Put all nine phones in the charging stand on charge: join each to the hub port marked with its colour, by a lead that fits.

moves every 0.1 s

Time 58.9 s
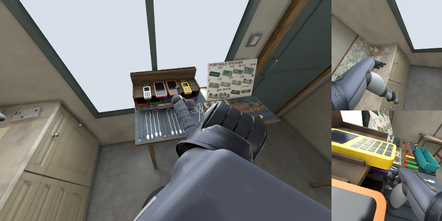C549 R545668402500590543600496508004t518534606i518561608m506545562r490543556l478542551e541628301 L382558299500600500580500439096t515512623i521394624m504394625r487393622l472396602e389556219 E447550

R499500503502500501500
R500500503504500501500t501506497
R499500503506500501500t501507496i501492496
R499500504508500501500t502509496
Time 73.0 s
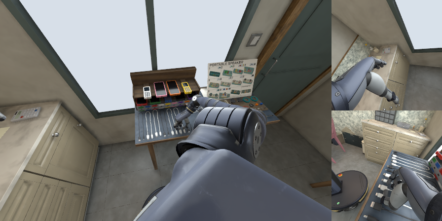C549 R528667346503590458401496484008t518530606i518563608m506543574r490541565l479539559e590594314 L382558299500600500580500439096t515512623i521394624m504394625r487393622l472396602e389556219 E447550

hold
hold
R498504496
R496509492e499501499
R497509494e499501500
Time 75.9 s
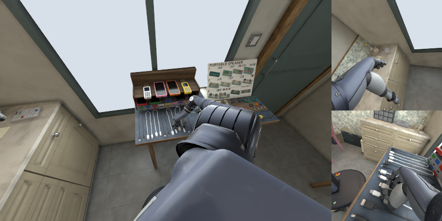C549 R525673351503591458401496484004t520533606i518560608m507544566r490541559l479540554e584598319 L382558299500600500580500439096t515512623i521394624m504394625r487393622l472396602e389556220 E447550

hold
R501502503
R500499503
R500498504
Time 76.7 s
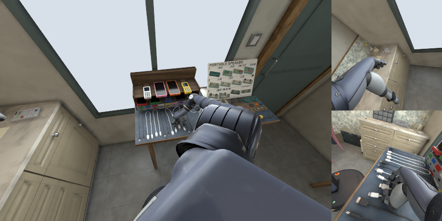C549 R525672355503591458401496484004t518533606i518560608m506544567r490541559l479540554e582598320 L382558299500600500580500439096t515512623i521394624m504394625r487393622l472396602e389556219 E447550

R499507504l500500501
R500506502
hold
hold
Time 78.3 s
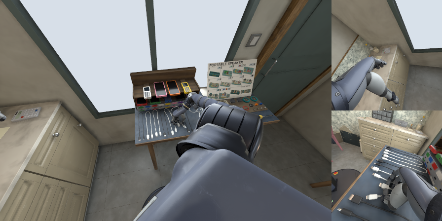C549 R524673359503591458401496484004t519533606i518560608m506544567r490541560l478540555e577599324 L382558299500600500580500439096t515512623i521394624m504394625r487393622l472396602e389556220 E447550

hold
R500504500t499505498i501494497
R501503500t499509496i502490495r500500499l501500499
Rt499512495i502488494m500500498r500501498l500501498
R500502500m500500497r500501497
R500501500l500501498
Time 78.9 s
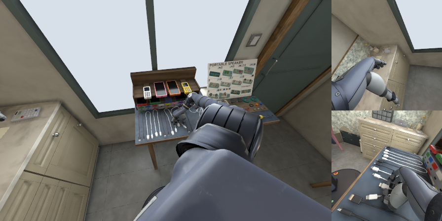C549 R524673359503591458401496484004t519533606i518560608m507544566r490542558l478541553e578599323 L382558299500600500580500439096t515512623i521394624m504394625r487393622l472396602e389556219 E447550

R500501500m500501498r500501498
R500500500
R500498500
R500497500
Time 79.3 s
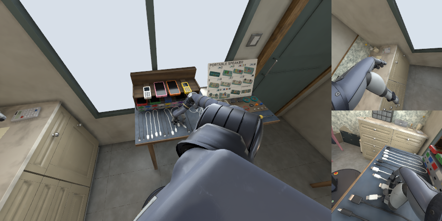C549 R524672359503591458401496485004t519533606i518560609m506545564r490543557l478542552e578599323 L382558299500600500580500439096t515512623i521394624m504394625r487393622l472396602e389556219 E447550

R500496500t500509496i502491495m500500499r500501499l500500499
R500495499t500506498i501493497
R500494499
R500493500500502500500
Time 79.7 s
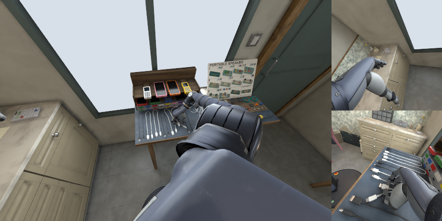C549 R524670359503591458401496484005t518533607i518559609m506545563r490544556l478542551e579598323 L382558299500600500580500439096t515512623i521394624m504394625r487393622l472396602e389556219 E447550

R500491500500506500500t500506497
R501490500500514500500
R502489500500522500500
R502490500500528500500t501507497i502493496e526492475
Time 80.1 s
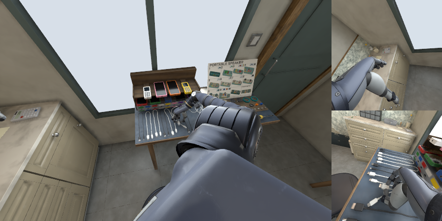C550 R524666359497591458400496500005t518533607i518559609m506545563r490544556l478542551e586596317 L382558299500600500580500439096t515512623i521394624m504394625r487393622l472396602e389556219 E447550

R502492501500530500500t500506497i501494496
R503494504500531500500t501507497i502492496
R504495507500531500500t501506497i501494496
R504495509500531501500t500507497i501492496
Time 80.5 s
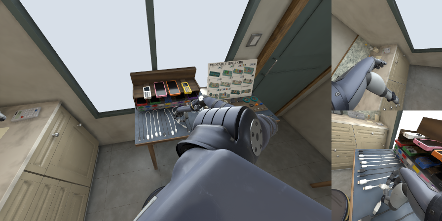C549 R524663361476591465413497550005t518533607i519559609m506545563r490544556l478542551e596594305 L382558299500600500580500439096t515512623i521394624m504394625r487393622l472396602e389556219 E447550

R504496510500532501500t501509496i501491495
R505497510500532500500t500507497i501493496
R506497510500531500500t501509496i502491495e510493484
R505498511500531500500t501510495e503505479
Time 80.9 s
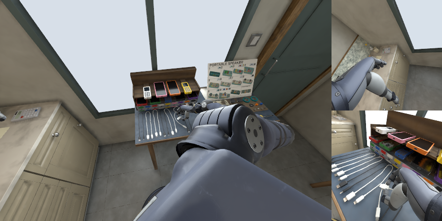C549 R526661366462590480447496585005t518533607i518559609m507545563r490544556l478542551e601591295 L382558299500600500580500439096t515512623i521394624m504394625r487393622l472396602e389556219 E447550

R504499511500531500500t501511495i502489494e492524470
R503499510500531500500t501512494i502488493e479542460
R504500510500532500500t501513494e466550458
R504501510500532500500e458548464
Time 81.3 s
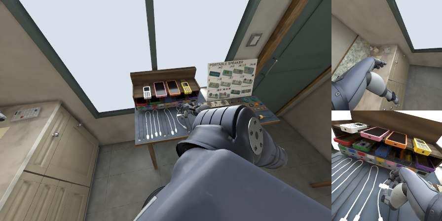C549 R528661372457590500491496600004t518533607i518559609m506545563r490544556l478542551e593606280 L382558299500600500580500439096t515512623i521394624m504394625r487393622l472396602e389556219 E447550

R504502510500532500500e450546471
R504503510500532499500e444542477
R503504510499532499500e451530489
R503505510499532499500e464519501
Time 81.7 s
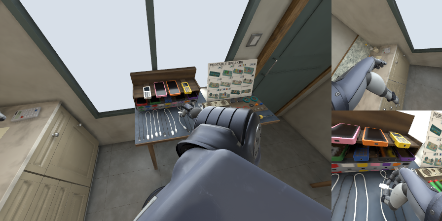C549 R530661376460590518533496594004t518533607i518559609m506545563r490544556l478542551e572623270 L382558299500600500580500439096t515512623i521394624m504394625r487393622l472396602e389556219 E447550

R504505511500532499500e473514510
R504506511500532500500e477511517
R503506511499531500500e481508524
R503506512499531499500e477508527
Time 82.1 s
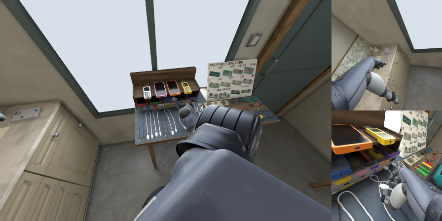C549 R532664382474590535577497563004t518533607i518559609m506545563r490544556l478542551e561628277 L382558299500600500580500439096t515512623i521394624m504394625r487393622l472396602e389556219 E447550

R503506512500530499500e468509525
R502506510500526499500e469506522
R502506508499522500500e472503521
R502504508499517500500t501511494i502489494e477502517
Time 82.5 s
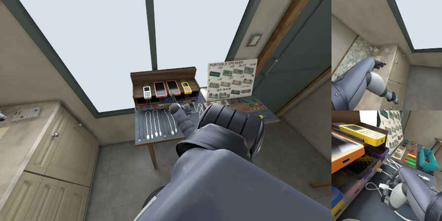C549 R534666387491590543596496528004t518533607i518559609m506545563r490544556l478542551e549631286 L382558299500600500580500439096t515512623i521394624m504394625r487393622l472396602e389556219 E447550

R501503507500512500500t500507496i501492496
R500502507500507500500t500506497i501494497
R499501507
R499500506
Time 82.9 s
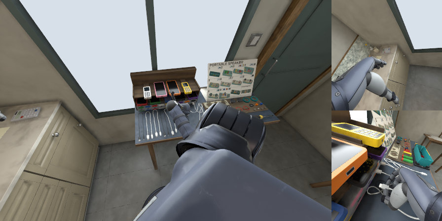C549 R534667390496590543599497516005t518533607i518559609m506545563r490544556l478542551e543631291 L382558299500600500580500439096t515512623i521394624m504394625r487393622l472396602e389556219 E447550

R499500505
R500500503
hold
hold
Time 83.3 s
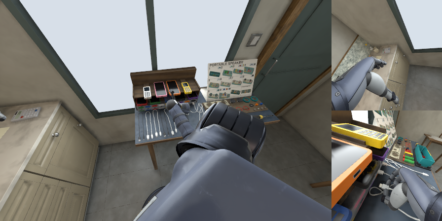C549 R534667392496590543599497516005t518533607i518559609m507545563r490544556l478542551e542631293 L382558299500600500580500439096t515512623i521394624m504394625r487393622l472396602e389556219 E447550

R498500508500502500500
R497500515
R497500514500502499500
R498500510
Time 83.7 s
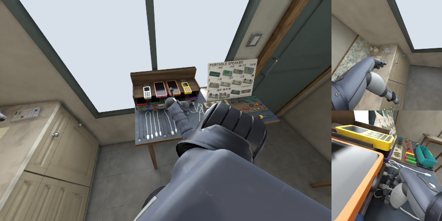C549 R533667397498590543599496514005t518533607i518559609m506545563r490544556l478542551e540630297 L382558299500600500580500439096t515512623i521394624m504394625r487393622l472396602e389556219 E447550

R499500506500500500500
R499499503
R500500502
R499500503
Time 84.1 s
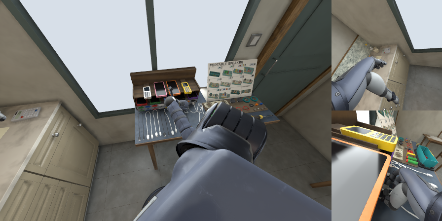C549 R533667399498590543599496514005t518533607i518559609m506545563r490544556l478542551e539629299 L382558299500600500580500439096t515512623i521394624m504394625r487393622l472396602e389556219 E447550

R499500504501500500500
R499500504502500501500
R499500503504500501500t501507497i501492496
R499500503506500501500t502508496i502491495
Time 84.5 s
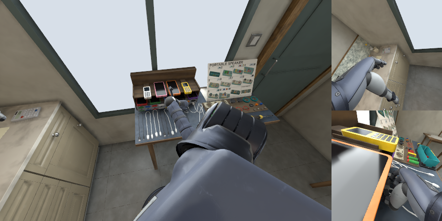C549 R532667400497589546599496513004t516533606i518560609m506545563r490544556l478542551e539629299 L382558299500600500580500439096t515512623i521394624m504394625r487393622l472396602e389556219 E447550

R499500504508500501500t502510496i502490495
R498501504509500502500t502511495i502489494
Rt503512494i502488493
R499500503i503487493
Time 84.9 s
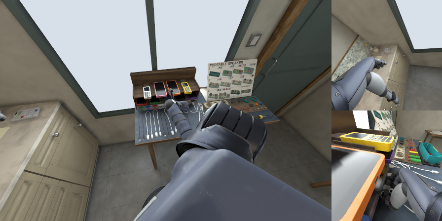C549 R532667401495584555599497513004t516533606i518560609m506545563r490544556l478542551e539630297 L382558299500600500580500439096t515512623i521394624m504394625r487393622l472396602e389556219 E447550

hold
hold
hold
hold
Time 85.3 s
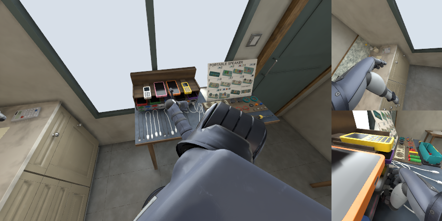C549 R532667401495584555599497513004t516534606i521559609m506545563r490544556l478542551e539630297 L382558299500600500580500439096t515512623i521394624m504394625r487393622l472396602e389556219 E447550

R499501501
R500501500t502508496i499491494m500499502r500499502l501500501
Rt502501499i498498497m500498507r500498506l501499503
R500502499498499499500t501496502i497504499m500500508l501497506
R501503495495499499500t501495502i498505499m500499508l501498506
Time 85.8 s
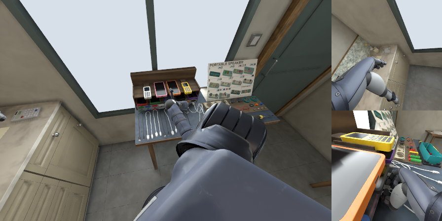C549 R532667401495584554599497514004t517533606i519560608m507544569r490542561l479540554e540630296 L382558299500600500580500439096t515512623i521394624m504394625r487393622l472396602e389556219 E447550

R502504492492499499500t500495501i498506500m500500505r500500502l500499504
R502504491490499498500t500498499i499503500r500500502l500500503
R502503492490499498500t500500499i499500500
Ri500499500r500500502
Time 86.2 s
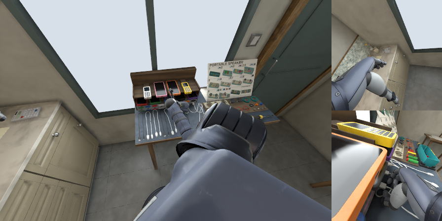C549 R533669397497590544599496515011t517528607i517566608m507544574r490542563l479539559e539630297 L382558299500600500580500439096t515512623i521394624m504394625r487393622l472396602e389556219 E447550

hold
Rr500499501
Rr500499501
Rt500504500i500496500r500499501e504499502
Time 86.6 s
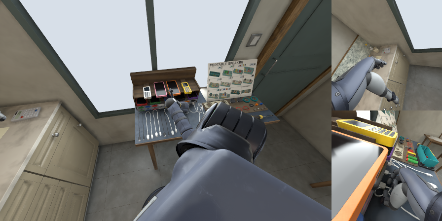C549 R533669396497591541599496516010t517529607i518565608m507544574r490541565l479539560e539630297 L382558299500600500580500439096t515512623i521394624m504394625r487393622l472396602e389556219 E447550

Rt500505500i501495500
R501500499i501495500
Ri501495500
R500500500t500502500i500495500
